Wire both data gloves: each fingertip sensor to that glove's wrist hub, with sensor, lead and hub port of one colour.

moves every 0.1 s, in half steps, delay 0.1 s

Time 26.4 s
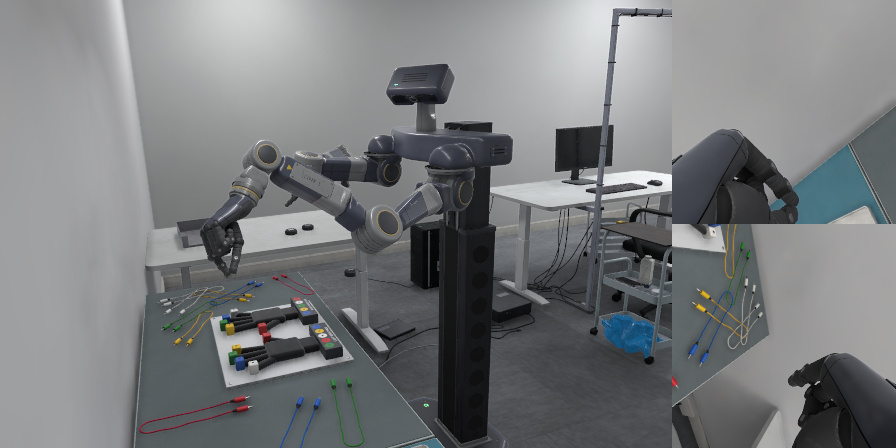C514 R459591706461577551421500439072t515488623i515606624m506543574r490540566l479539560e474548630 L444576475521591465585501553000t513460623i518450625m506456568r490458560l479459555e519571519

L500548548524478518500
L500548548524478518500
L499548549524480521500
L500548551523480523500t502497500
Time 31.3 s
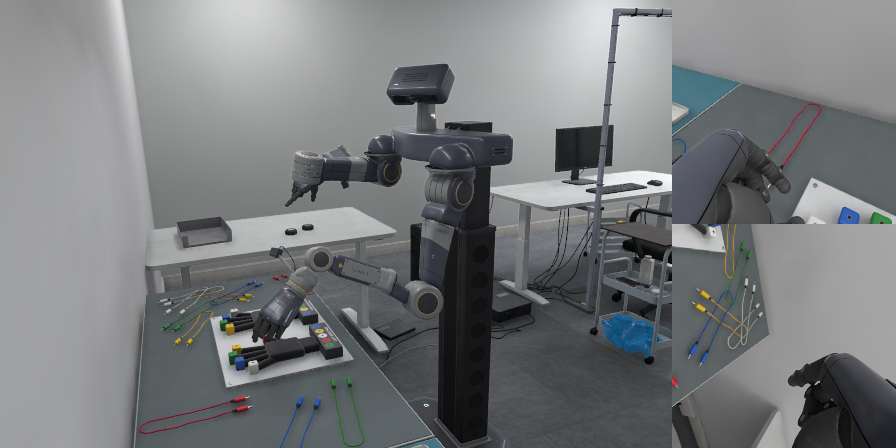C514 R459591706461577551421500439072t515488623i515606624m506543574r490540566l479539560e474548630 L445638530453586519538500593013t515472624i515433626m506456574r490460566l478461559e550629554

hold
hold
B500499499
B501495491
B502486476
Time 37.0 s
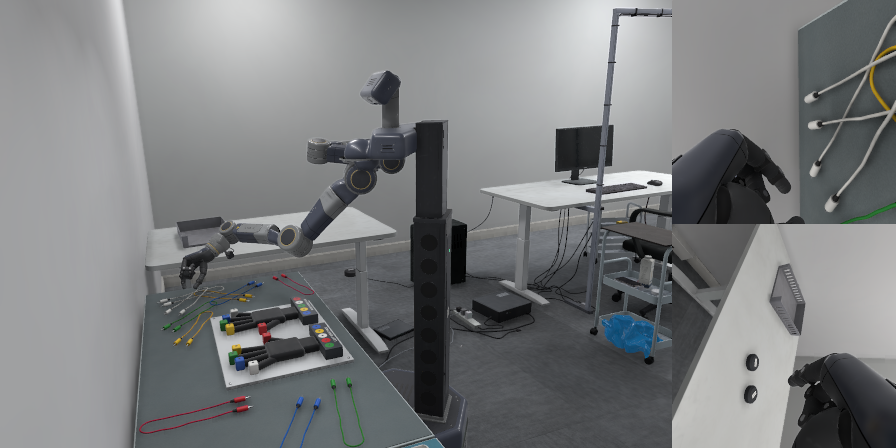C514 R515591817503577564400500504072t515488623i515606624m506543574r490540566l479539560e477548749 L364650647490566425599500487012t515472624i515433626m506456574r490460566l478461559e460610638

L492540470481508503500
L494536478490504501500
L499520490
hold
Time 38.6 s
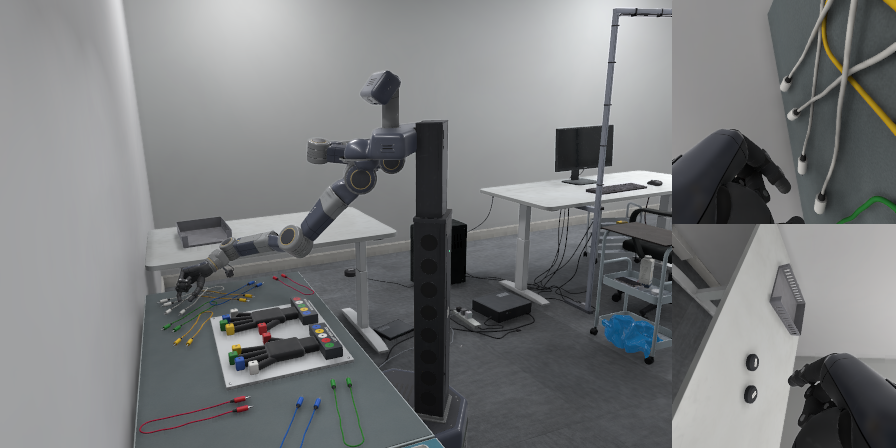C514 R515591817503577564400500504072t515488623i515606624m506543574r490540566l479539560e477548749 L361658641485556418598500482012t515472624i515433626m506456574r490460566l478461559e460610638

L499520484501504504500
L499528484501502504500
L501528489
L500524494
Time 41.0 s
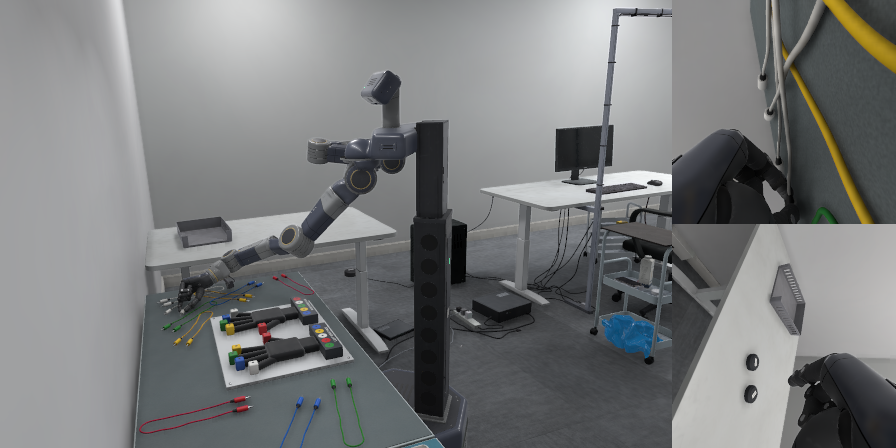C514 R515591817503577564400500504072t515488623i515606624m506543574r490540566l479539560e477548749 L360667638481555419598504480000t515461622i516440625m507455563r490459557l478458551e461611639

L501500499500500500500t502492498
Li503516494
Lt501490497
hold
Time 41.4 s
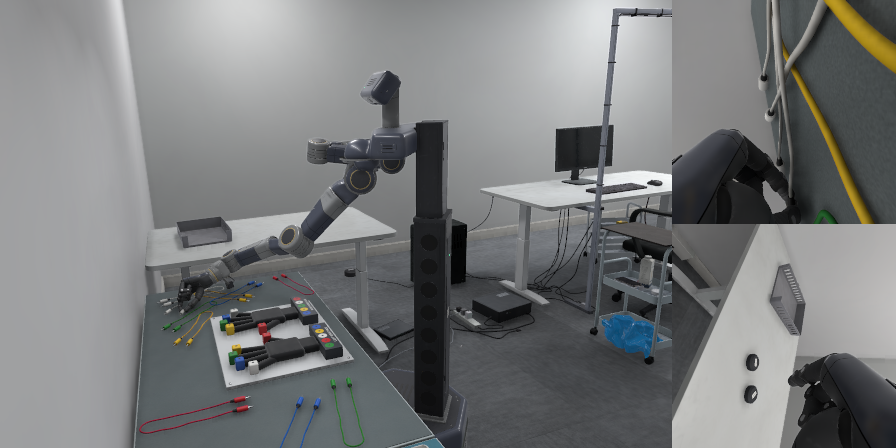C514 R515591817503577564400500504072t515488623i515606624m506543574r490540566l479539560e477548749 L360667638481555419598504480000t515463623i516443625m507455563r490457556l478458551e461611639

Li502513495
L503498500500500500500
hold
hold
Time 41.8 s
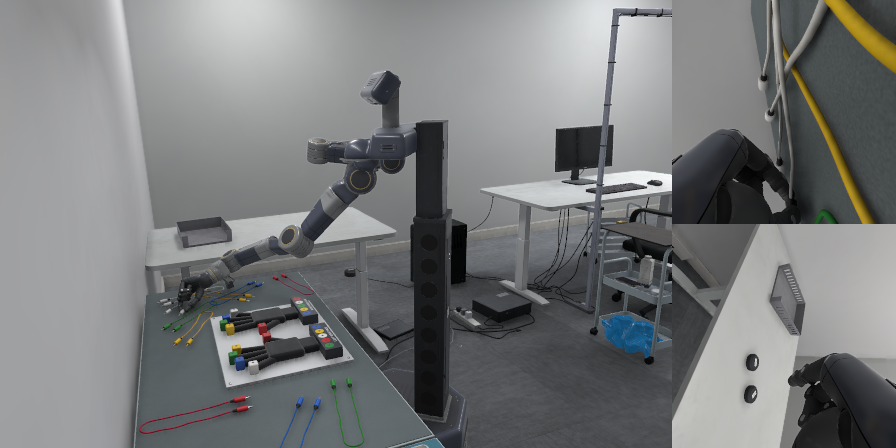C514 R515591817503577564400500504072t515488623i515606624m506543574r490540566l479539560e477548749 L360667638481555419598504480000t514462623i516443625m507455563r490457556l478458551e461611639

hold
Lt502491497i502510497
Lt500497499i500503499
L501498499t500501500i500499500
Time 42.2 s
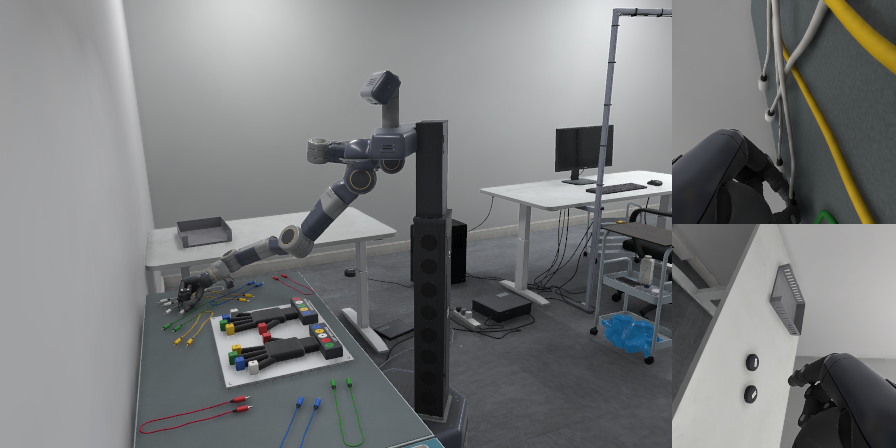C514 R515591817503577564400500504072t515488623i515606624m506543574r490540566l479539560e477548749 L360667638481555419598504480000t515463623i517443625m507455563r490457556l478458551e461611639

Lt500502500i499498500
Lt500503500i500497500
Lt500503500i500496500
Lt500503500i500497500
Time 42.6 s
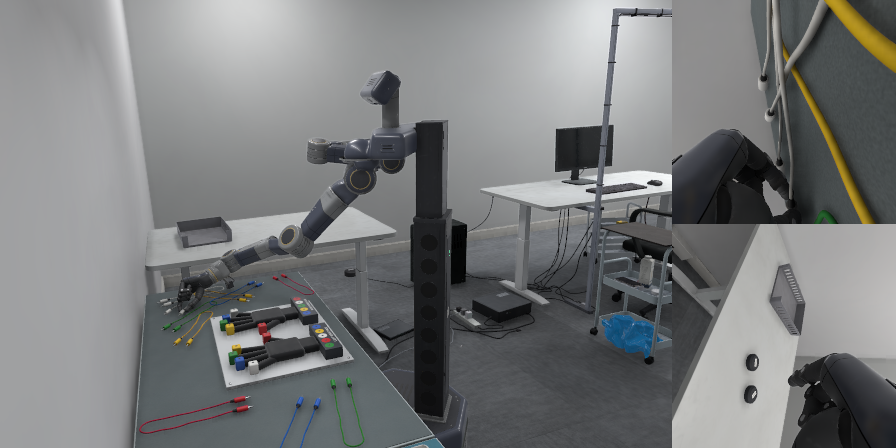C514 R515591817503577564400500504072t515488623i515606624m506543574r490540566l479539560e477548749 L360667638481555419598504480003t514465623i516440625m507455563r490457556l478458551e460611639

hold
Lt500502500i499499500m500501503r500502502l500501502
L506502497500500497500t501503501i499498500m500502504r500501504l500501503
L510506496500498494500t501503501i499498500m500501507r500503504l501502506
L510502496t501503501i500498500r500501505
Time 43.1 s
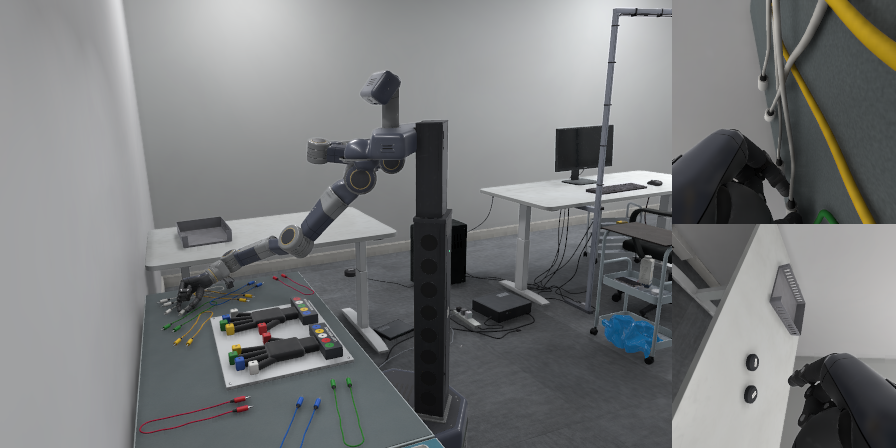C514 R515591817503577564400500504072t515488623i515606624m506543574r490540566l479539560e477548749 L360667638481555419598504480007t514468623i515437625m507456565r490458558l478459553e461611639

L507496496502500496500t502503501m500499504r500501504l501501504
L504492496t502503501m500500502r500499503l500500502
L503492497500500497500i500501500m500500502r500500502l500500501
Lm499500502r500500502
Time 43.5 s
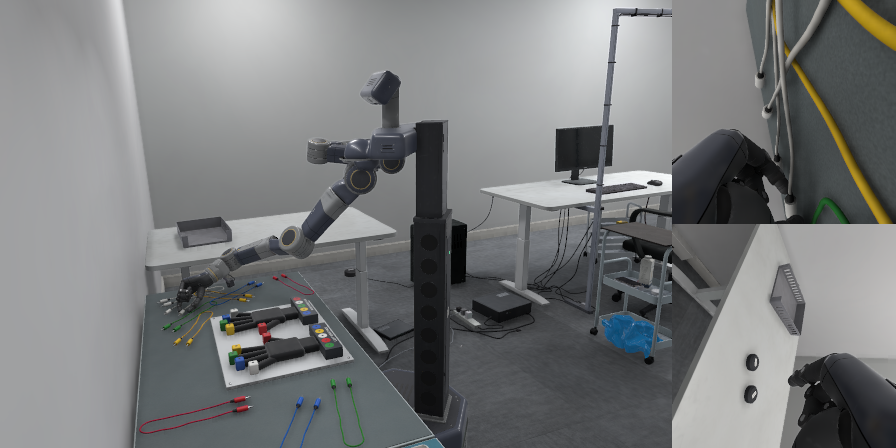C514 R515591817503577564400500504072t515488623i515606624m506543574r490540566l479539560e477548749 L361667638483556419598501480011t515471624i515434625m507456571r490460563l479461558e461611638

L501494501m499500502l500500501
Lm500500502
Lm500500502r500500501
L501498499499498501500
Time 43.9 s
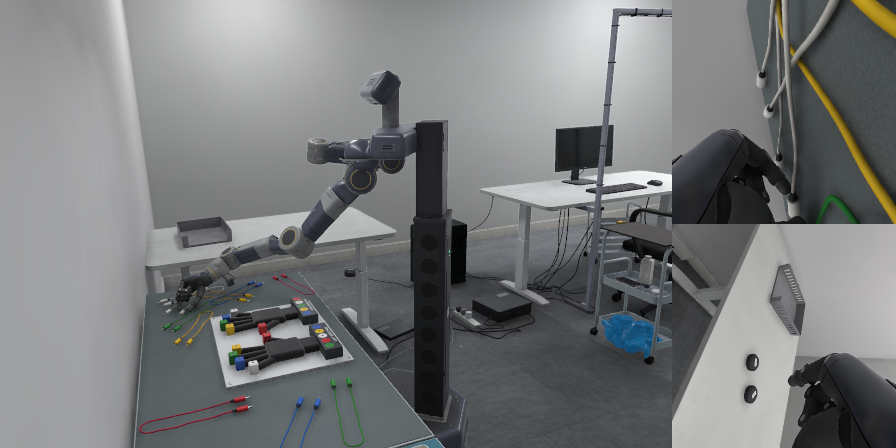C514 R515591817503577564400500504072t515488623i515606624m506543574r490540566l479539560e477548749 L361666638484556419598500480012t515472625i515435625m506457573r490460565l478461559e461611638

L496502496500492503500
L493504495501488504500
L495502497501488504500
L497504497500490503500t500499499
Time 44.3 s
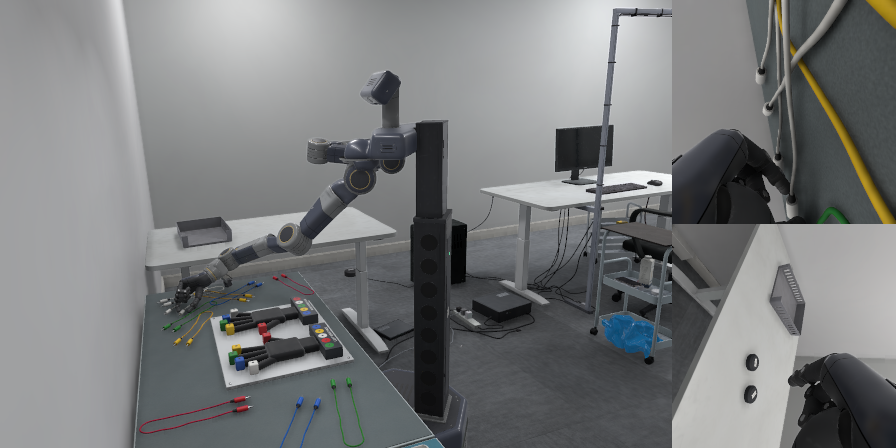C514 R515591817503577564400500504072t515488623i515606624m506543574r490540566l479539560e477548749 L360667637487556418599502485012t515473625i515435625m506457574r490460566l478461559e459608642

L500504497501494501500
L502504496
L503504497500498500500t503498500
L503506497t502495499i500503499
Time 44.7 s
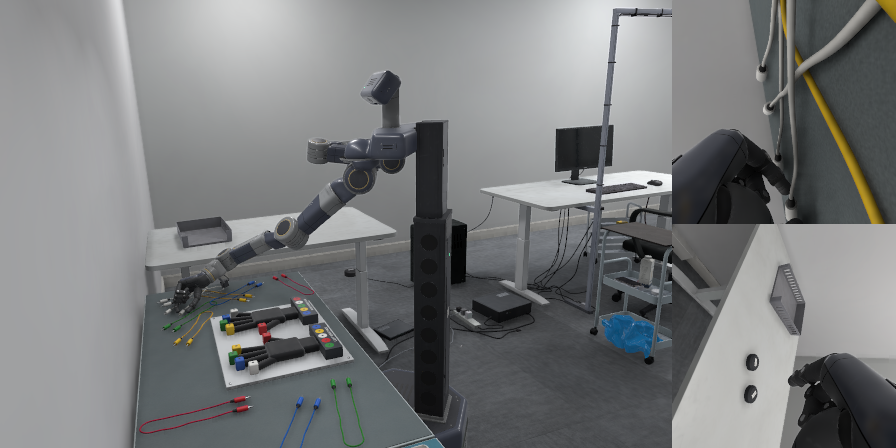C514 R515591817503577564400500504072t515488623i515606624m506543574r490540566l479539560e477548749 L359667637490556418599503490012t513473624i515436625m506457574r490460566l478461559e456605647

Lt503489498i501509498m500500497r500500498l501500498
Lt503484496i502514496r500500497
Lm500500497l501500497
Lt502493498i502509497m500500497r500500497
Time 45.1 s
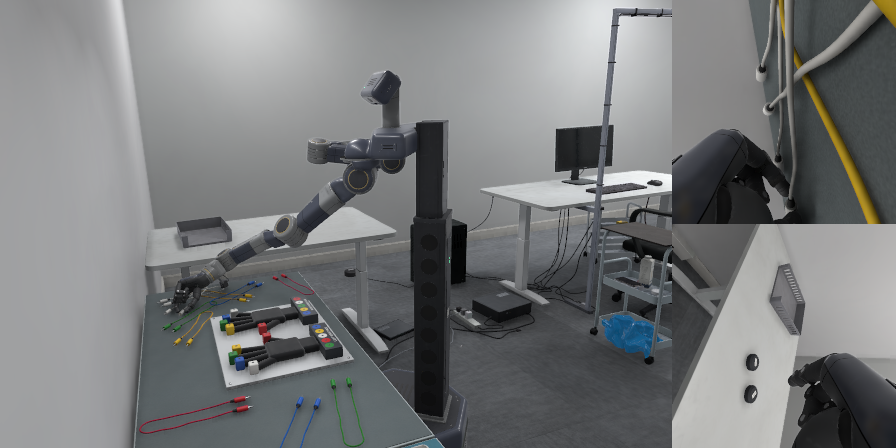C514 R515591817503577564400500504072t515488623i515606624m506543574r490540566l479539560e477548749 L359667637491555417600503491002t514465622i516439624m506457572r490460564l479461558e455604649

Lt501504501i500501500m500500497r500500497l501500498
L507506496t501506502i500499501m500500497l500500498
L509508495t501501500i501504499m500499498r500499498l500499498
L510510493t502493498i502509497m500499498
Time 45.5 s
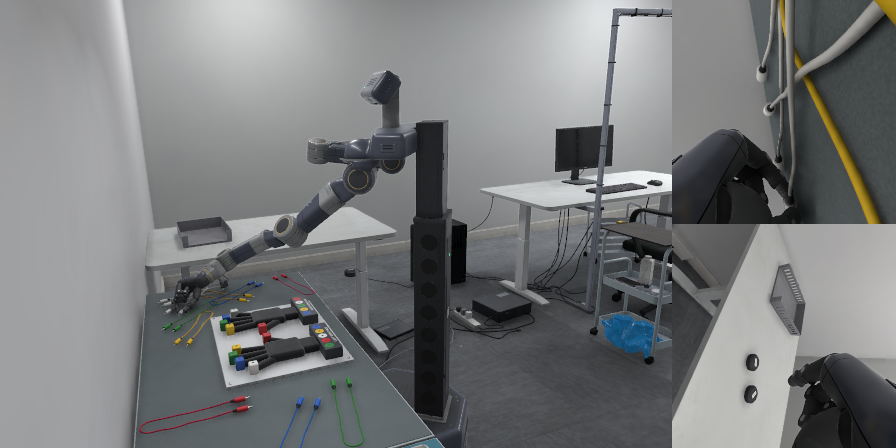C514 R515591817503577564400500504072t515488623i515606624m506543574r490540566l479539560e477548749 L359667637490555417600504491002t514465623i516439624m506457568r490460561l479460555e455604649

Lt502489497i502513496m500499497r500499498l500499498
Lr499499498
L509510495m500500497r499499498l500499498
Li503514496r500499498
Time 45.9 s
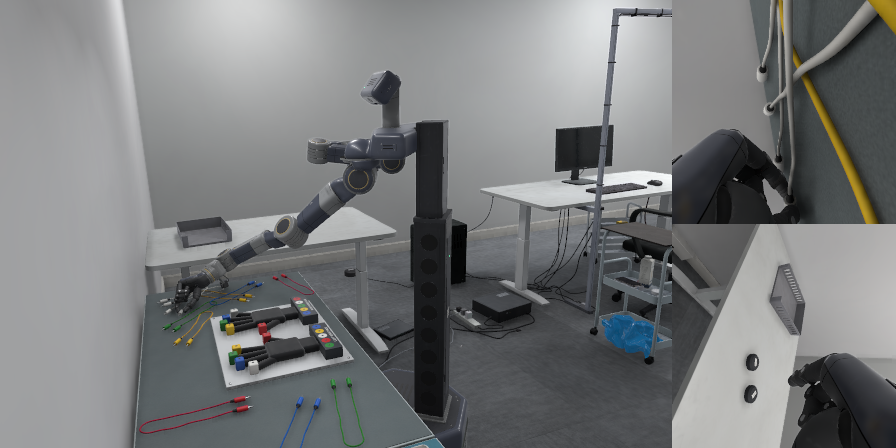C514 R515591817503577564400500504072t515488623i515606624m506543574r490540566l479539560e477548749 L359667637490555417599504490000t515462622i516439625m506455566r490459559l479459553e456605648

Lt502492498r500499498
Ll500500499
Lt501491498i502515495m500499499
Lt501491497
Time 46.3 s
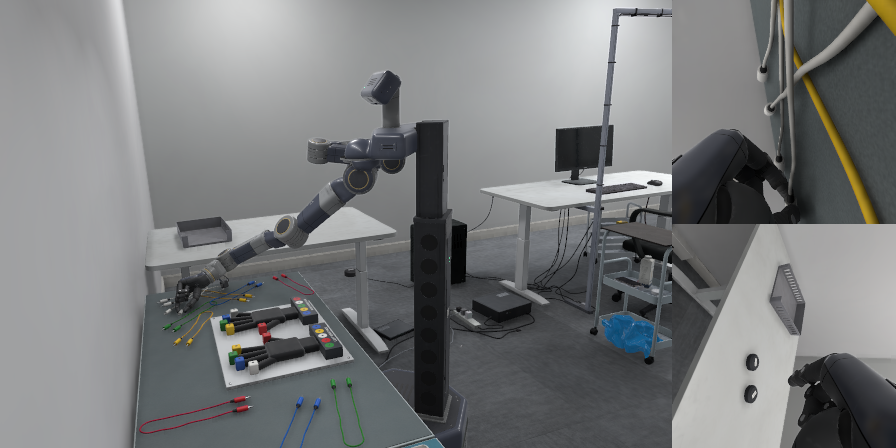C514 R515591817503577564400500504072t515488623i515606624m506543574r490540566l479539560e477548749 L359667637490555417599504490000t515461623i516440625m507456563r490458556l478458551e456605648

Li503516495
Lt502490497
L507508493
L509496495
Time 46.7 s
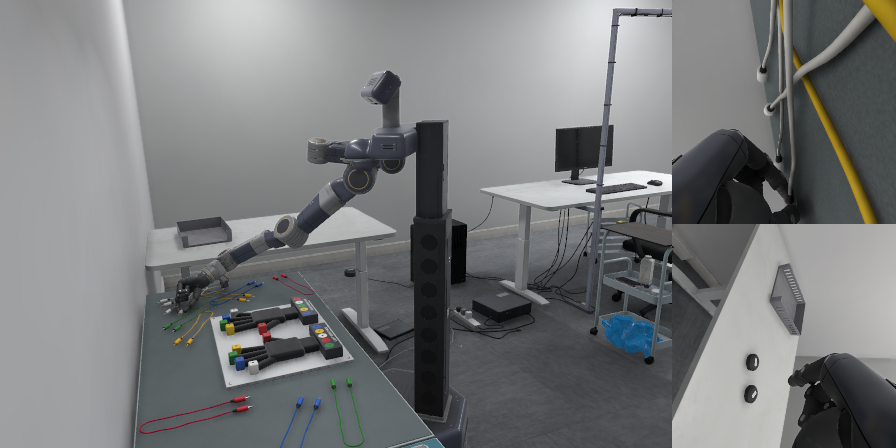C514 R515591817503577564400500504072t515488623i515606624m506543574r490540566l479539560e477548749 L359667637490555417599504490000t514461623i516440625m507455562r490457556l478459551e456605648

L509480498500502497500
L507454507499506499500t502488496i502516494
L506430519499508499500t501492497i500511496
L507416529497512500500t501496499i500506498
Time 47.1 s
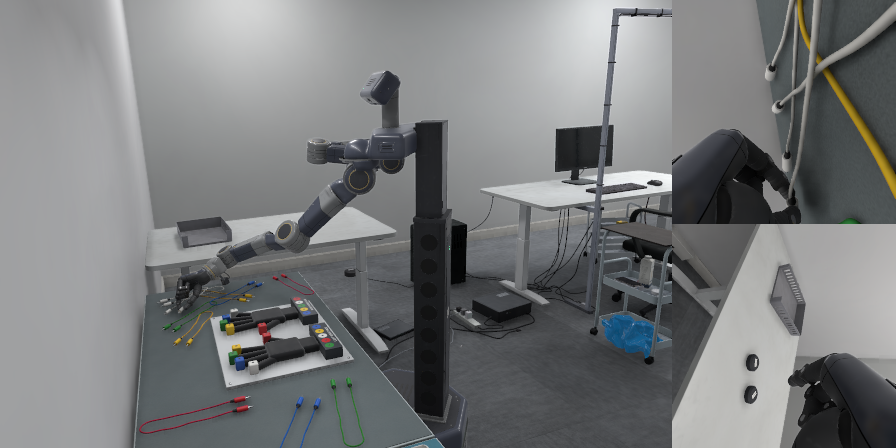C514 R515591817503577564400500504072t515488623i515606624m506543574r490540566l479539560e477548749 L360662638489555417599503489000t515462624i517441625m507455562r490457556l478459551e458608642

L506408537496516501500m500501501
L508408539494520500500t501493498i501508498
L506408537494522500500t501490497i501509497
L506406537493522501500t502489496i502511496
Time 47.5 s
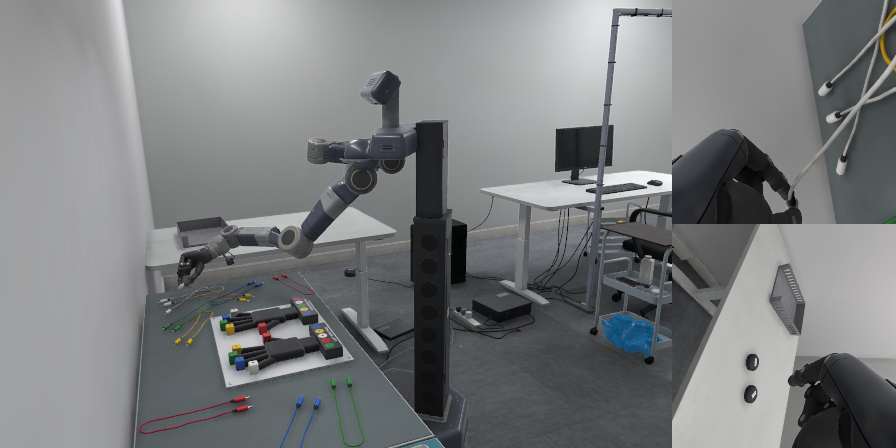C514 R515591817503577564400500504072t515488623i515606624m506543574r490540566l479539560e477548749 L360643645479553418597502476000t515464624i516442625m507455563r490457556l478459551e461610636

L506406537493522501500t502487496i502512496m500499500e491486484
L505404533494522503500t501492498i501507498e485482484
L505402530496522501500t501494498i501505498
L507404526496522501500i501506498m500500501r500500501l500500501
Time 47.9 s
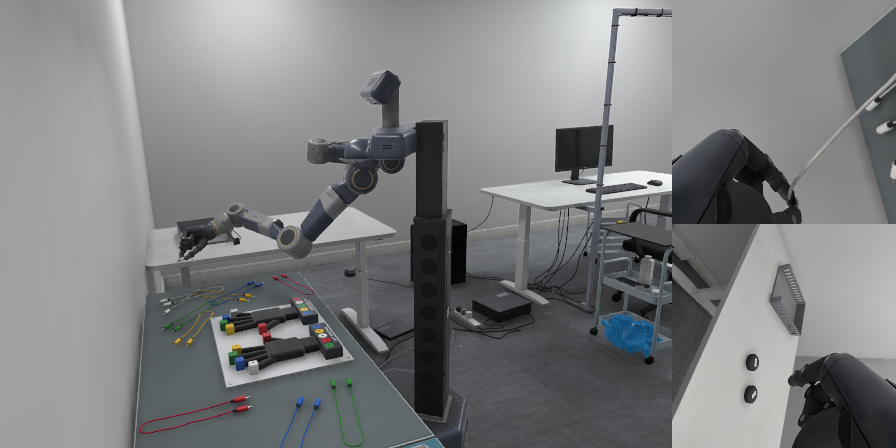C514 R515591817503577564400500504072t515488623i515606624m506543574r490540566l479539560e477548749 L361622654464549421592502460000t515463624i516441625m507455563r490457556l478459551e460609632

L506402524494520503500
L506402522494520503500
L507400520497522503500
L508400517497520503500e475460487
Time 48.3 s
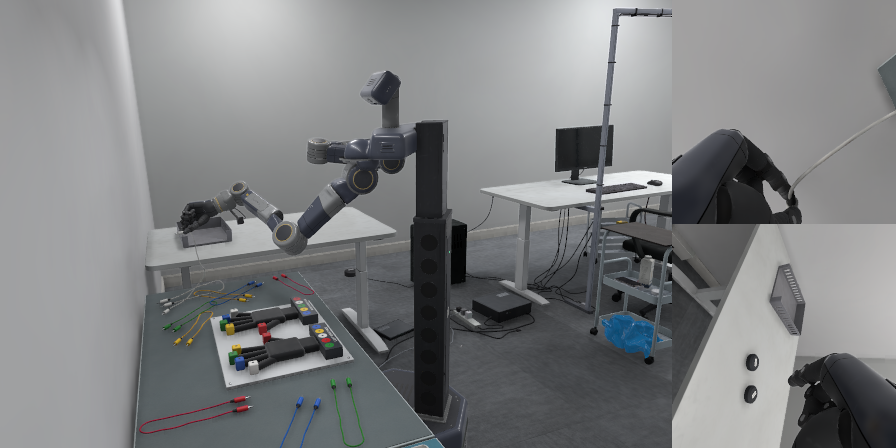C514 R515591817503577564400500504072t515488623i515606624m506543574r490540566l479539560e477548749 L361600660451545426584501445000t515463624i516441625m507455564r490458557l478458552e456604630

L506400516496520501500
L504400513496520501500
L504400510497520503500
L505398509498520504500
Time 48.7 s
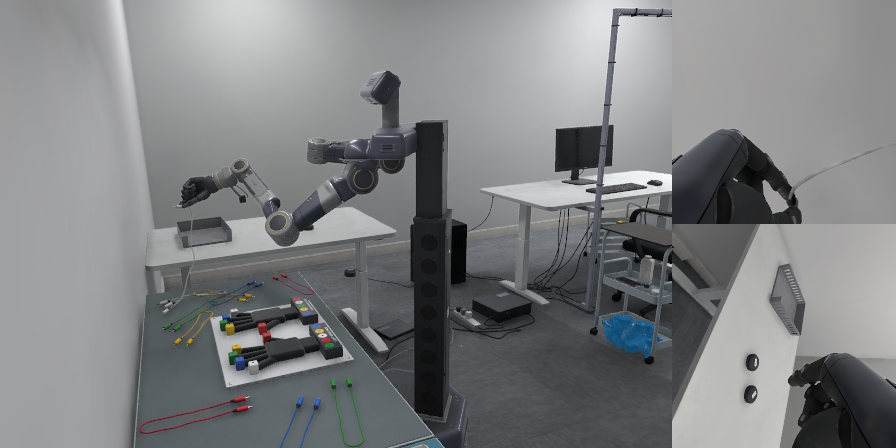C514 R515591817503577564400500504072t515488623i515606624m506543574r490540566l479539560e477548749 L362578663439543433574500432000t515463624i516441625m507455564r490458557l478458552e451595627

L507398507497518503500
L505398506497518503500
L505398506498518504500e481438493
L504398504498518504500i501507498l501500500
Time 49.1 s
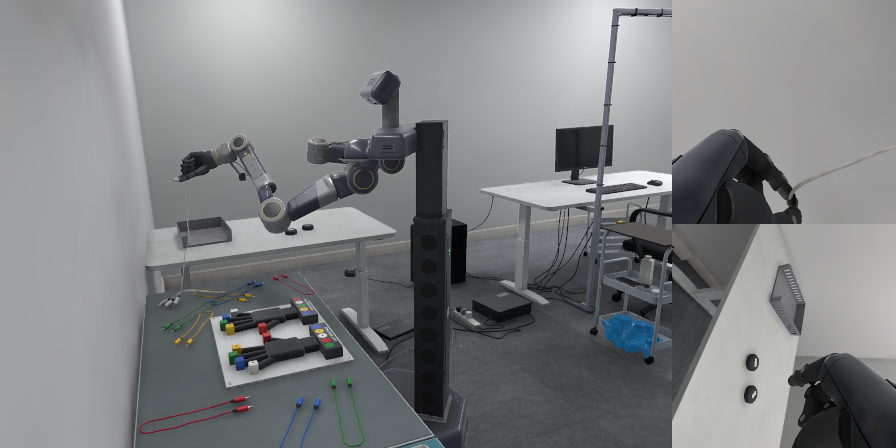C514 R515591817503577564400500504072t515488623i515606624m506543574r490540566l479539560e477548749 L362556666429540442563500422000t515463624i516441625m507455564r490458557l478458552e446583627

L504398502498516504500
L504400502498516504500
L506400500498516504500
L506404500498516504500t501493498
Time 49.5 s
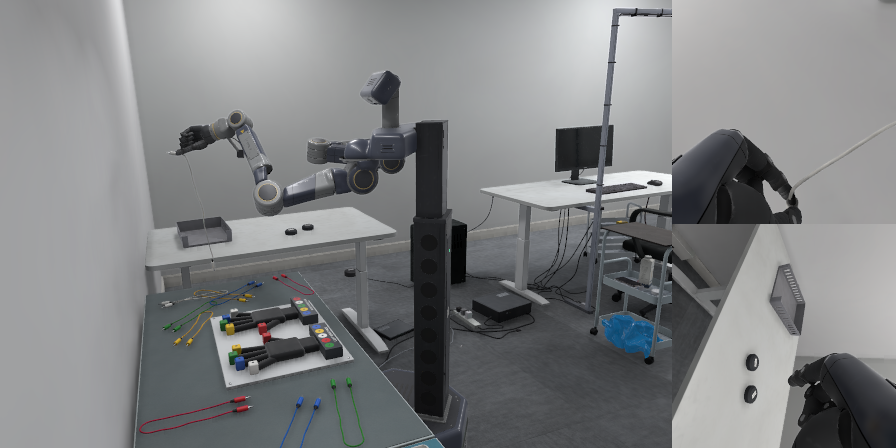C514 R515591817503577564400500504072t515488623i515606624m506543574r490540566l479539560e477548749 L362534667421537451552500415000t515463624i516441625m507455564r490458557l478458552e442569626

L504412499498514504500t501492497i501509497r500500499
L504428499498510504500t501490497i501510497m500500499l500500499
L504448499499508501500t501489496i501512496r500499499
L503472500t501494498i501507498
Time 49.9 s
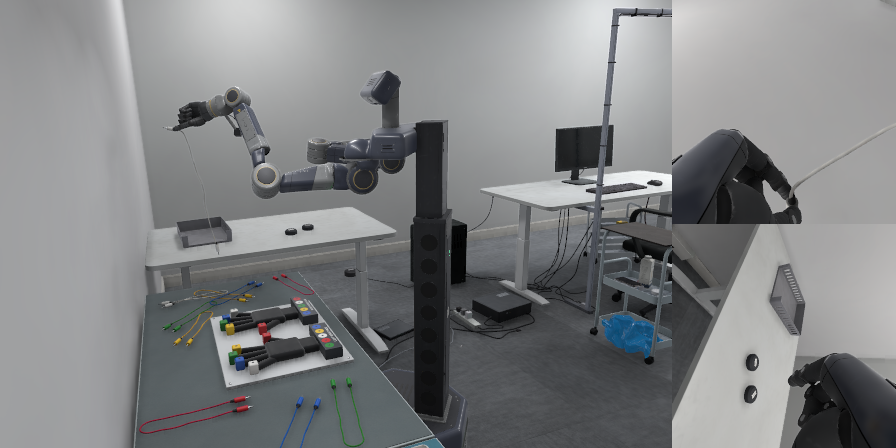C514 R515591817503577564400500504072t515488623i515606624m506543574r490540566l479539560e477548749 L362515667415534459543500410000t515463623i516441625m507455564r490458557l478458552e441556628

Li501506498
Lm500500501r500500501l500500501
hold
hold
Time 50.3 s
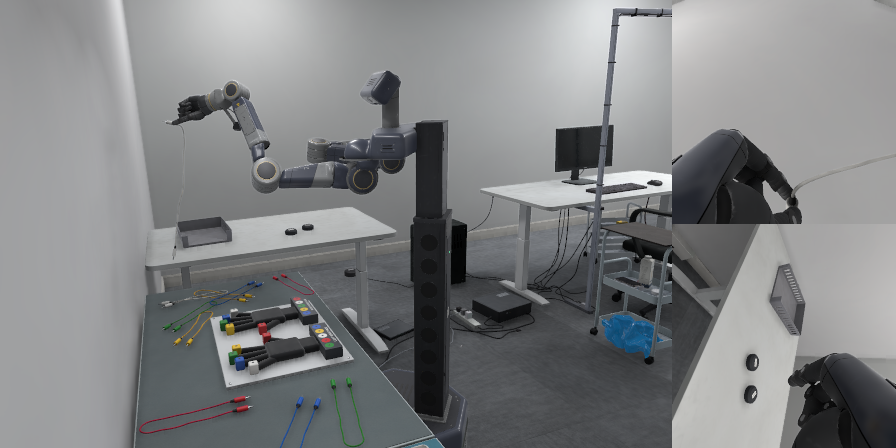C514 R515591817503577564400500504072t515488623i515606624m506543574r490540566l479539560e477548749 L362511667415535461542500409000t515463624i516441625m507455563r490457556l478458551e441553629

hold
L503498497
L504500496
hold
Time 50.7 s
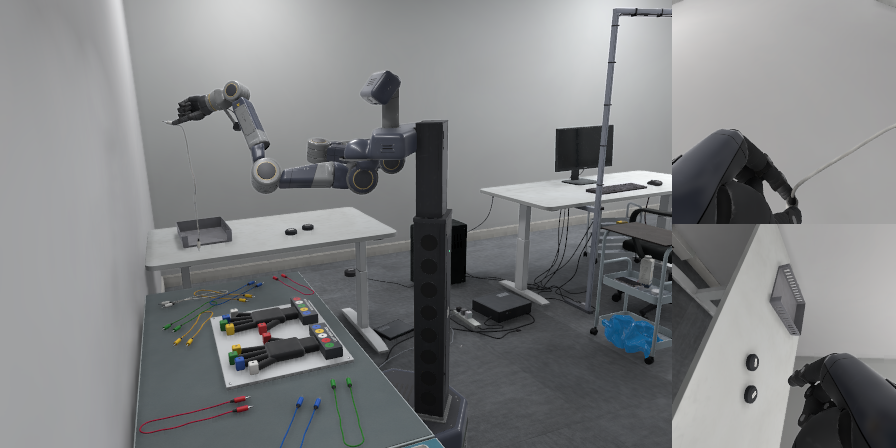C514 R515591817503577564400500504072t515488623i515606624m506543574r490540566l479539560e477548749 L362511667415534461542500409000t515463623i516441625m507455564r490457557l478458552e441553628

hold
hold
hold
hold
